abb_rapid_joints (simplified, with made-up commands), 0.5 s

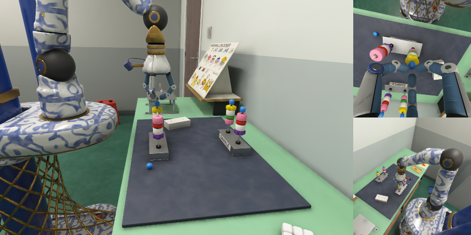R joints 31 6 22 126 -3 48 -78, 388 -61 179, 0 0 -100, 34 94 0, 16, tips 0 -15 133, 14 8 133, -14 8 132. Torso joints 507. Base. Camera 361 -712 353, 14 93 -35, 99 -14 2
MoveAbsJ [31.5,5.8,21.8,126.5,-2.6,48.1,-78.0], v10, fine, tool0;
g_MoveTo 15.5;
Set_thumb [0.0,-15.1,132.5];
Set_index [13.8,8.2,132.7];
Set_middle [-14.0,8.1,132.5];
Set_torso [506.9];
Set_base [0.0,0.0,0.0];

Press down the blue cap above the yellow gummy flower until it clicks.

MoveAbsJ [31.4,6.3,21.7,126.9,-2.9,47.2,-77.8], v20, fine, tool0;
g_MoveTo 0.0;
Set_thumb [0.0,-7.2,132.5];
Set_index [5.4,3.6,132.9];
Set_middle [-6.5,3.2,132.6];
Set_base [0.1,-0.1,0.0];
